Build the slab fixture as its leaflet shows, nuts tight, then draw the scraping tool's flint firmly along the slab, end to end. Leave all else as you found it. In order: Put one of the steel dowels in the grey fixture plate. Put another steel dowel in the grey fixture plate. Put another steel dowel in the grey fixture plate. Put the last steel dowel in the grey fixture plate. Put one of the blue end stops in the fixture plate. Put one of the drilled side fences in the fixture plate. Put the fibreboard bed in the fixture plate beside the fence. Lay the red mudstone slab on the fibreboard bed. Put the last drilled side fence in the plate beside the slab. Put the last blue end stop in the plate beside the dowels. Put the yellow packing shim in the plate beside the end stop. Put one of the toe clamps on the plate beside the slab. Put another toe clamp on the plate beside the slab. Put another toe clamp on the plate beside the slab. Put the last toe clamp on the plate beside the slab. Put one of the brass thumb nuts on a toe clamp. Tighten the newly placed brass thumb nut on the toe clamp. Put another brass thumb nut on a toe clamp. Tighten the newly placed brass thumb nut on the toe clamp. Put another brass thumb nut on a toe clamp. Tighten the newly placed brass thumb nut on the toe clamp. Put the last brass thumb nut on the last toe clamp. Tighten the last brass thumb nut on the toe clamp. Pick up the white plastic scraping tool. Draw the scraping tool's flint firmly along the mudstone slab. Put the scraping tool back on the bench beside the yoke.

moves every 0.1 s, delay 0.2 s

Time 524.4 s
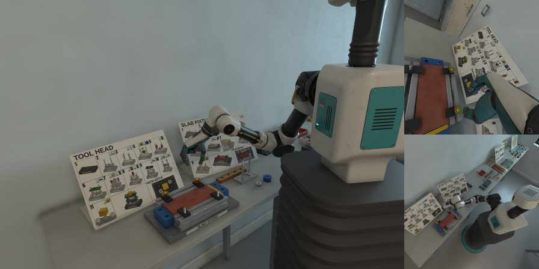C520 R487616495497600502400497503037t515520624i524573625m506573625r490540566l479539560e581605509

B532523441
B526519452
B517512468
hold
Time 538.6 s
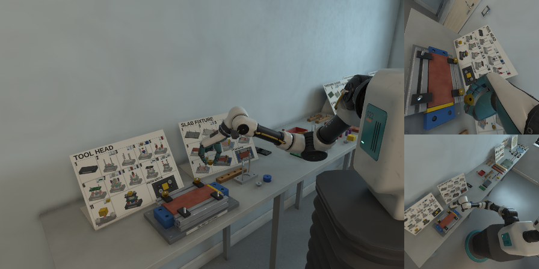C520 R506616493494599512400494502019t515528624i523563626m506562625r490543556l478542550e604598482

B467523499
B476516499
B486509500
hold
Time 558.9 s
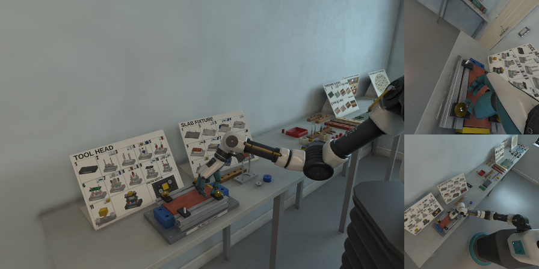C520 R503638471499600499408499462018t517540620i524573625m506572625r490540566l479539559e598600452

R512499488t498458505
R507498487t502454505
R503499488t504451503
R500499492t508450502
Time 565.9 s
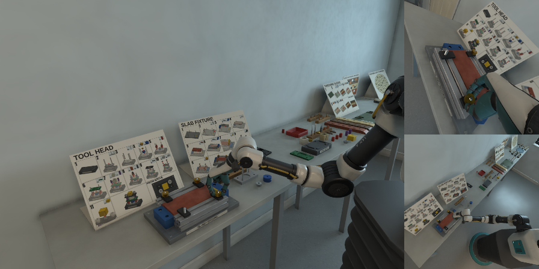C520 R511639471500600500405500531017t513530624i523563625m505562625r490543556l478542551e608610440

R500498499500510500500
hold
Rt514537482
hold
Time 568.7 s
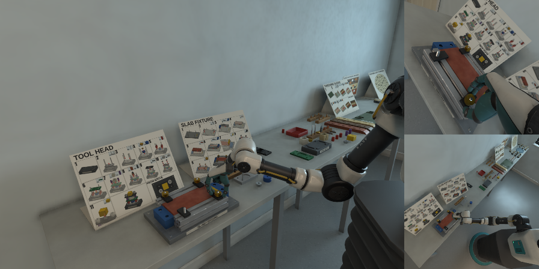C520 R510639471500600500411500546037t514521624i523573625m506573626r490540566l479539560e606611436

R506465506500495500500
R512460512500489500500
R518467517500484499500
R522473521500481499500
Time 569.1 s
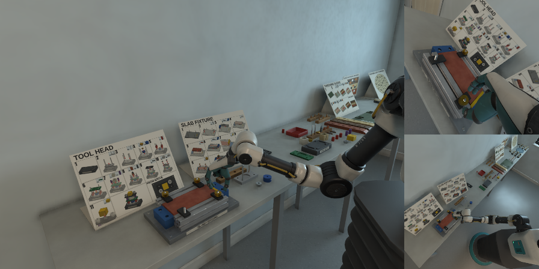C520 R512629474499600500408499540040t515519624i523574625m506574626r490540566l479539560e607609443

R522475521500480500500
R522476521499480500500
R520477519499481500500
R513484512499488500500
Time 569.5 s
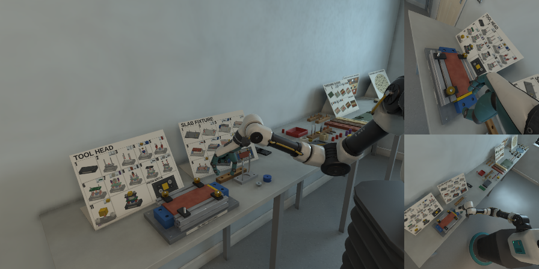C520 R519621482500600501402500517041t515519624i523574625m506575626r490540566l479539560e615602459

hold
R500498498
R499498498500500500500
hold
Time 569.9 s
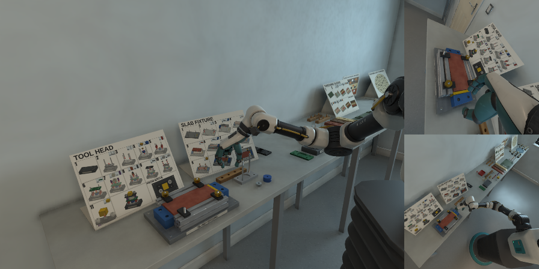C520 R524616486500600500400500503041t515519624i523574625m506575626r490540566l479539560e623590473

hold
R501499500 B500496498
B499492495
B498488493
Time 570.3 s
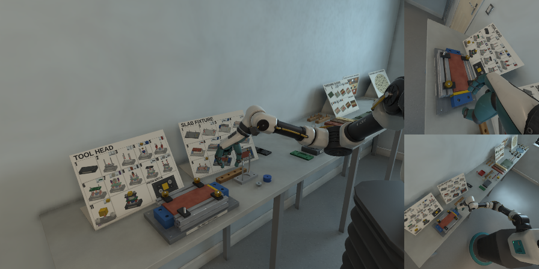C520 R523616486500600500400500503041t515519624i523574625m506575626r490540566l479539560e623590473

B498484491
B497480488
B497476486
B496473484
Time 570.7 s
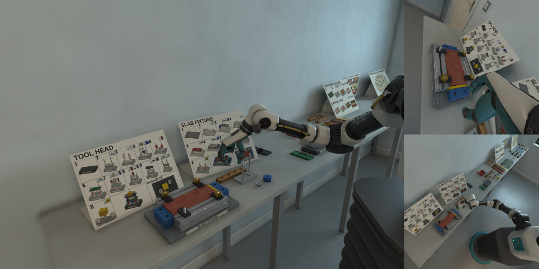C520 R529616496500600500400500506041t515519624i523574625m506575626r490540566l479539560e628590480

R500498498 B496469482
B495466480
B495463478
B494460476
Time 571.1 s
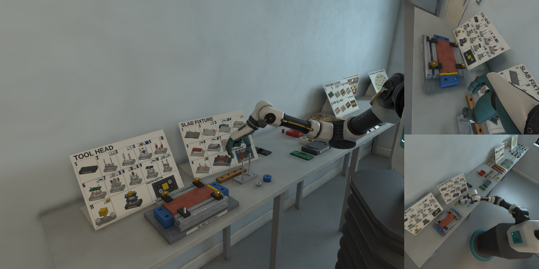C520 R537616510500600500401500510041t515519624i523574625m506575626r490540566l479539560e635590489

B494459475
B494456474
B494454473
B493452472
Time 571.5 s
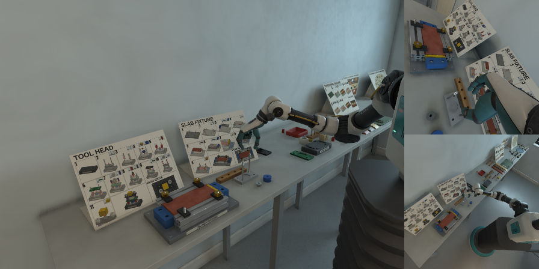C520 R552616532500600500402500517041t515519624i523574625m506575626r490540566l479539560e648590504

B493452471
B492451471
B492450470
B493450471
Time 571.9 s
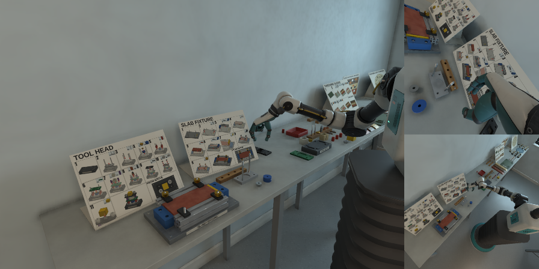C520 R572616557500600500403500526041t515519624i523574625m506575626r490540566l479539560e664590520

B493450470
B493451471
B493452471
B493453472
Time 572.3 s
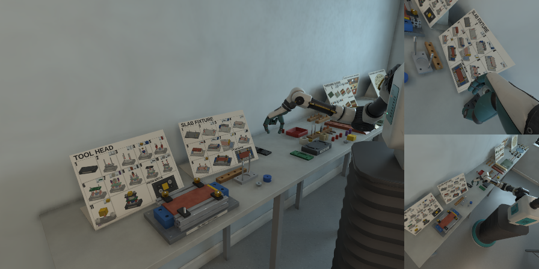C520 R598616584500600500406500535041t515519624i523574625m506575626r490540566l479539560e688590541

B493455474
B494457475
B494460476
B494462477
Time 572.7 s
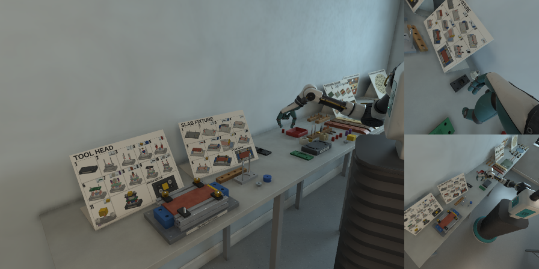C520 R618616602500600500409500541041t515519624i523574625m506575626r490540566l479539560e703590551

B495464478
B496467480
B496471483
B496474485
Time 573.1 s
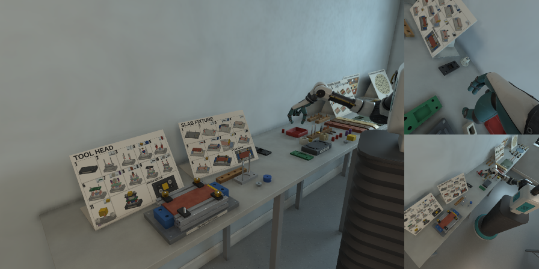C520 R640616619500600500412500547041t515519624i523574625m506575626r490540566l479539560e723590563

B497478487
B498482489
B498486492
B499490494
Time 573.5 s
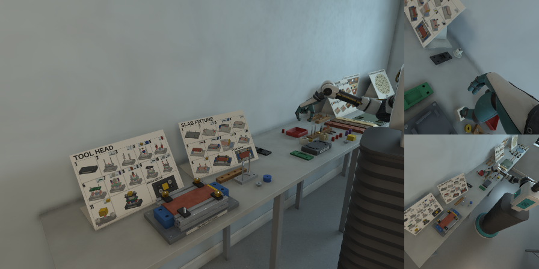C520 R651616627500600500414500551041t515519624i523574625m506575626r490540566l479539560e732590567

B500494497
hold
hold
hold
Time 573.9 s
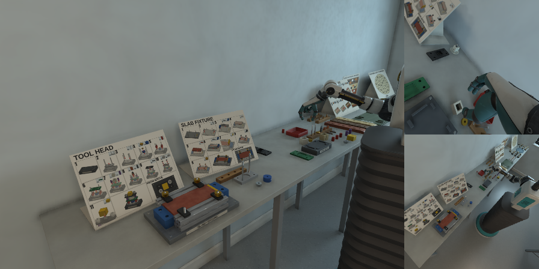C520 R656616630500600500414500552041t515519624i523574625m506575626r490540566l479539560e737590570

hold
hold
R507510506500495500500
R513522513500490500500
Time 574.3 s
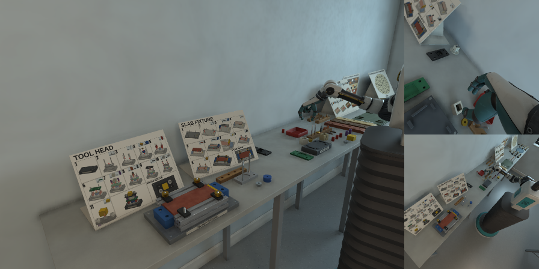C520 R656616630500600500414500552041t515519624i523574625m506575626r490540566l479539560e737590570

R519532519500487500500
R520534520500486500500
R521535521500485500500
R520534520501485501500
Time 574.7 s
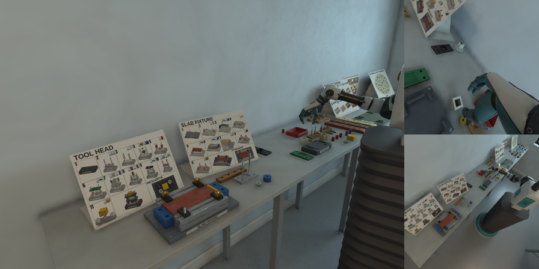C520 R661626636500600500408500540041t515519624i523574625m506575626r490540566l479539560e739588571

R519533519501486501500
R518531517501488500500
R512527512500491500500
R508522507500493500500
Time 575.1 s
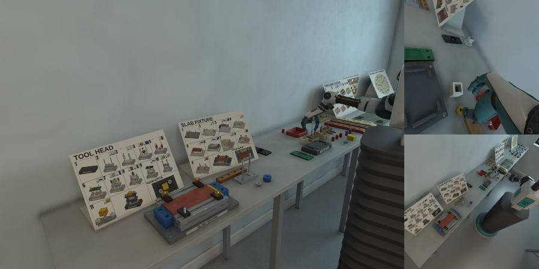C520 R668640645499600500402500521041t515519624i523574625m506575626r490540566l479539560e734588573

R503513502
hold
hold
hold
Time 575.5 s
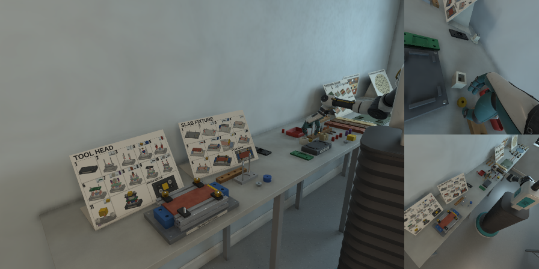C520 R671648648499600499401500513041t515519624i523574625m506575626r490540566l479539560e726588575

hold
hold
R500501499
R500503499
R500504498
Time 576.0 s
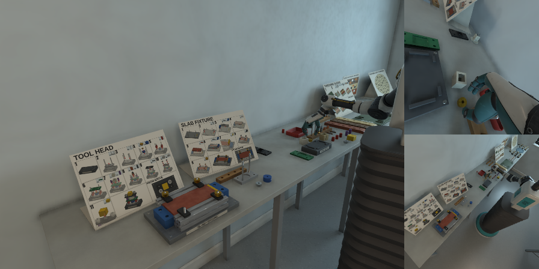C520 R671648648500600500401500513041t515519624i523574625m506575626r490540566l479539560e726588574

R500504498501500499500
R500504498
R500505498
R500504498
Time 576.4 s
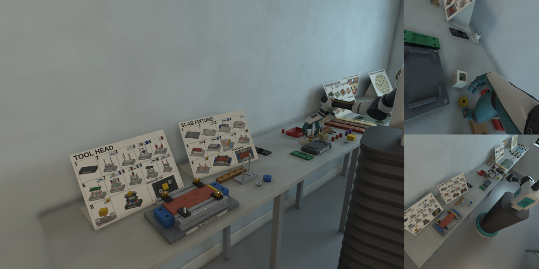C520 R671650648500600500401500513041t515519624i523574625m506575626r490540566l479539560e725589574

R500504498
R500504498
R500504498
R500505498
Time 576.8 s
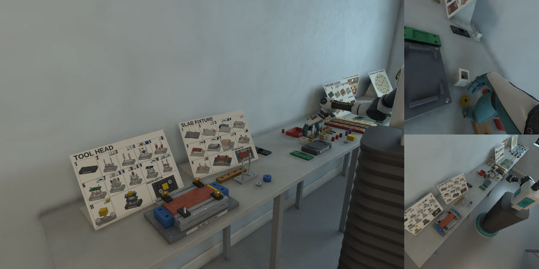C520 R671653648500600500401500513041t515519624i523574625m506575626r490540566l479539560e724590574

R500504498
R500504498
R500504499
R500504499
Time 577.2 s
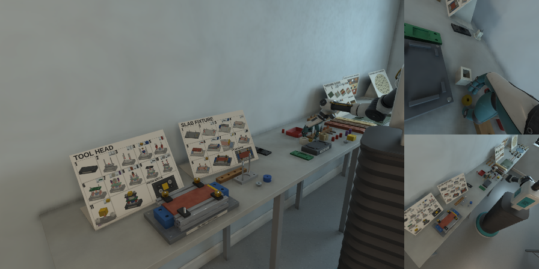C520 R671656647500600500401500513041t515519624i523574625m506575626r490540566l479539560e722590574

R500503499
R500501498
hold
hold
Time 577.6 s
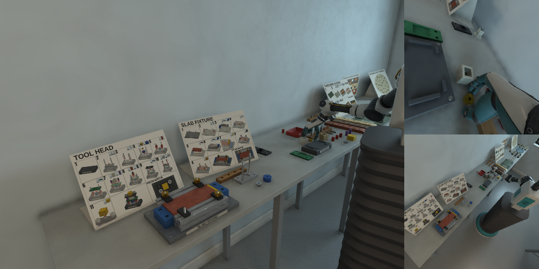C520 R672658648500600500401500513041t515519624i523574625m506575626r490540566l479539560e721590574

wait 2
Rt500505500i500495500m500494500
hold
Rt500505500i500495500m500494500
Rt500504500i500495500m500494499
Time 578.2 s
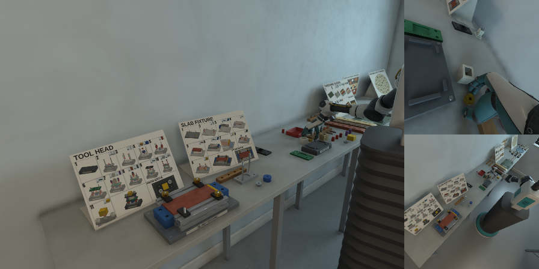C520 R671658648500600500401500513036t515521624i523572625m506572626r490540566l479539560e721590574

Rt500504500i500495500m500494500
Rt499504500i500495500m500494500
Rt499504500i500495500m500495500
Rt500499500i500495500m500500499
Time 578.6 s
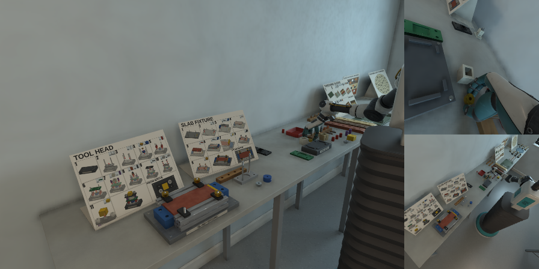C520 R671658648500600500401500513025t516526624i523567625m506565625r490540566l479539560e721590574

Rt500504499i500498499m500497499
Rt501511497i499497498m500495498r500500497l500500498
Rt501513497
Rt501511497i499496499r500500497l501500497
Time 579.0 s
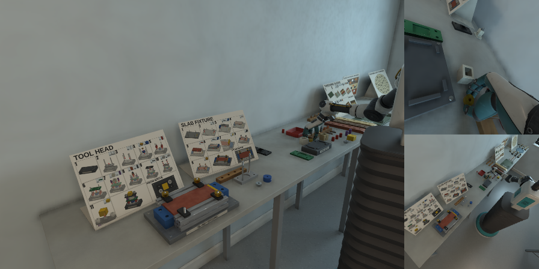C520 R671658648500600500401500513022t515525625i524563626m506563625r490540566l479539560e721590574

Rt501510498m500495498r500500497l501500497
Ri500494499r500500497
Rm499494498r500500497l500500498
Rt501511498r500500497l500500498
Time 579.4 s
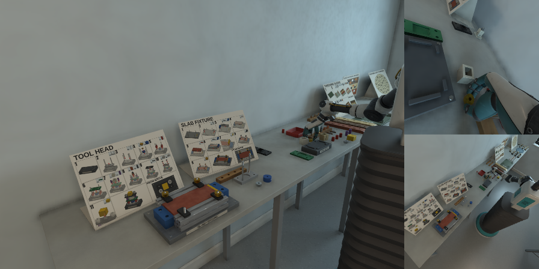C520 R671658648500600500401500513020t515528624i523564625m507562625r490540562l479539556e721590574

hold
Rt501510497r500501497l500501498
R500497498
hold
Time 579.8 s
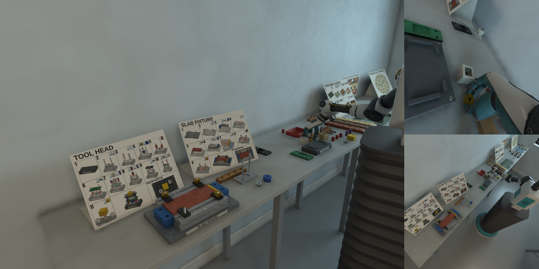C520 R671658648500600500401500513020t515528625i524563625m506561625r490540559l479539554e721590574

Rt501510498m500496498r499501499l500501499
hold
hold
Rr500501499l500501499
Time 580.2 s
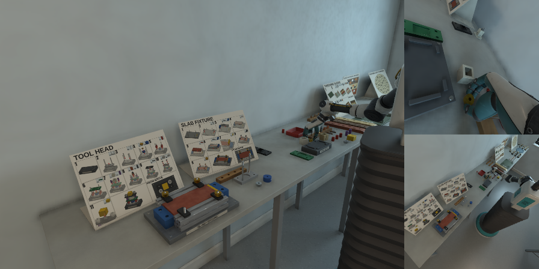C520 R671658647500600500401500513020t515528624i524564625m506561625r490541557l479540552e721590574

hold
hold
R496482495500499500500
R491466490500497500500
R484456482501494500500
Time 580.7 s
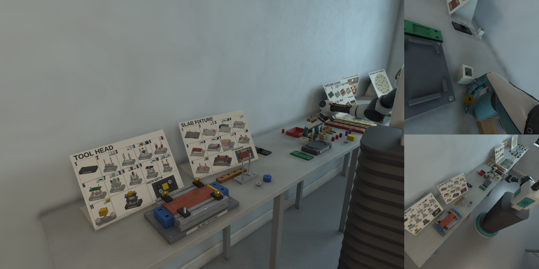C520 R671658647500600500401500513020t515528624i524564625m506562625r490542556l478542551e721590574

R479456476500491500500
R476457473500490500500t502512497i498494498m500495498r500501500
R475458474499490500500t502514496i498493498m500494498
R476460475499491500500
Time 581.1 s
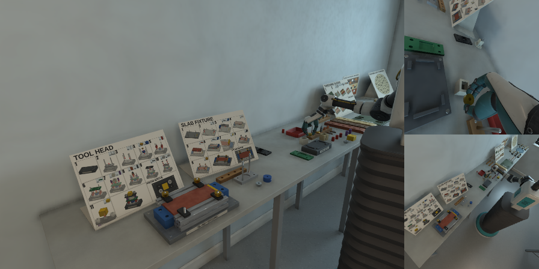C520 R665642640500600501400500504020t515528624i524564625m506561625r490542556l478542551e730589573

R478464478500492500500
R486476485500495500500t501511497i499493498
R494489493t501509498i499494498m501496498
Rt501510497m501495498
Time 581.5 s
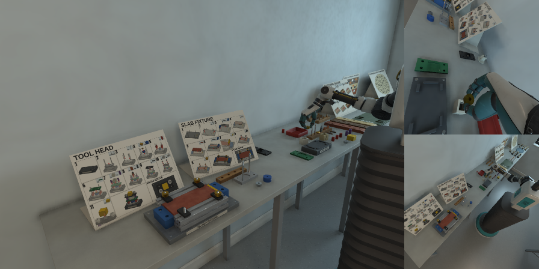C520 R657629632501600501400501493019t516528624i523564625m506561625r490543556l478542551e730589573

Rm500496498
Rt500510498i499495499
hold
hold
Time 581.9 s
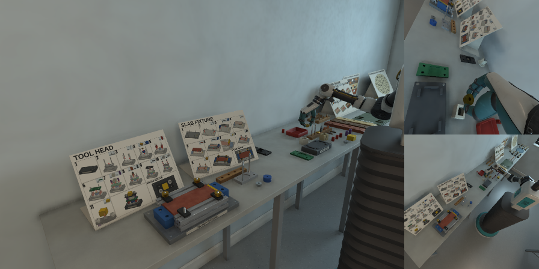C520 R656626630501600501400501492020t516528624i523564625m507561625r490543556l478542551e729589573

B502504505
B505513514
B508523525
Rt501511497i499494498m500495498 B511531535
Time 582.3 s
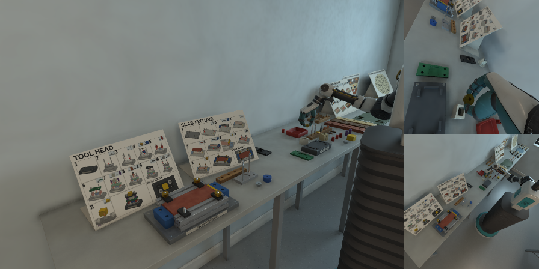C520 R655626630500600501400500491020t515528624i523564626m506562625r490543556l478542551e729589573

B514540545
B516548553
B518555561
B520560567
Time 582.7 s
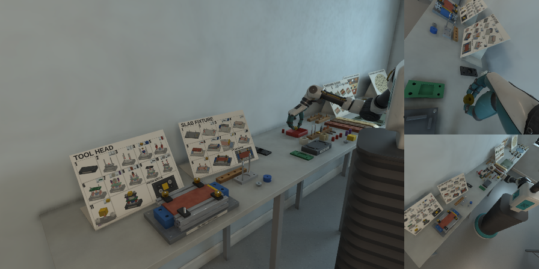C520 R630626619500600501402500482020t515528624i523564625m506561625r490543556l478542551e709589569

B521565571
B521568574
B522570577
B522569576
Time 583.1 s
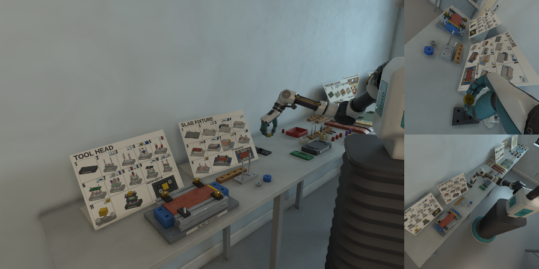C520 R583626590500600501407501464020t515528624i523564625m506561625r490543556l478542551e670589556

B521567574
B520564571
B519560567
B517554560
